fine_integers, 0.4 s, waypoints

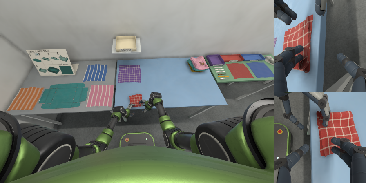R 432 -58 799, 27 52 -81, 94 3 33, 50, tips 0 -34 146, 12 33 147, -12 33 146. L 421 24 748, 55 -52 -65, -76 1 -65, 77, tips 0 47 146, 12 -46 147, -12 -47 146. Base. Camera 97 -3 1733, 48 -2 -88, -4 -100 0
43182,-5804,79909,-18904,-21336,-8948,5008,0,-3426,14554,1152,3297,14654,-1151,3287,14649,42136,2413,74805,-17240,21508,-12580,7658,0,4725,14583,1151,-4610,14683,-1151,-4675,14648,0,0,0

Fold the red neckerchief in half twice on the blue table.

41778,-5715,79745,-19020,-21724,-10366,5592,0,-3727,14554,1152,3597,14654,-1152,3587,14649,42110,2408,74668,-17309,21551,-12541,7388,0,4754,14582,1152,-4618,14682,-1152,-4053,14680,6,-1,2
